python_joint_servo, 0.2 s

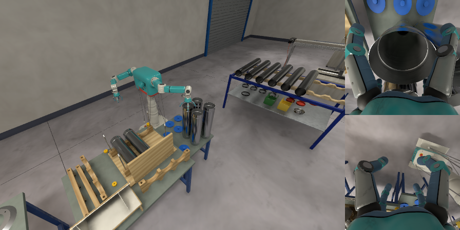R joints 68 39 -61 99 -103 96 99, 452 -137 345, 0 0 -100, -87 49 0, 79, tips 0 -46 123, 47 0 123, 0 46 123, -47 0 123. L joints 88 80 106 67 -104 -91 -82, 13 803 488, 1 0 -100, -70 -72 -1, 126, tips 0 87 114, 87 0 114, 0 -87 114, -87 0 114. Torso joints 431. Base. Camera 987 1697 1464, -49 -59 -64, -74 67 -4
right.servo_j([1.188, 0.685, -1.059, 1.736, -1.806, 1.673, 1.730])
right.gripper.move(0.079)
right.move_thumb(0.000, -0.046, 0.123)
right.move_index(0.047, 0.000, 0.123)
right.move_middle(0.000, 0.046, 0.123)
right.move_ring(-0.047, 0.000, 0.123)
left.servo_j([1.540, 1.399, 1.843, 1.165, -1.813, -1.596, -1.432])
left.gripper.move(0.126)
left.move_thumb(0.000, 0.087, 0.114)
left.move_index(0.087, 0.000, 0.114)
left.move_middle(0.000, -0.087, 0.114)
left.move_ring(-0.087, 0.000, 0.114)
torso.move(0.431)
base.move(0.000, 0.000, 0.000)

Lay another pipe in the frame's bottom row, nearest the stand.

right.servo_j([1.188, 0.685, -1.059, 1.735, -1.806, 1.673, 1.729])
right.move_thumb(0.000, -0.047, 0.123)
left.servo_j([1.536, 1.399, 1.851, 1.162, -1.814, -1.591, -1.429])
left.move_ring(-0.088, 0.000, 0.113)
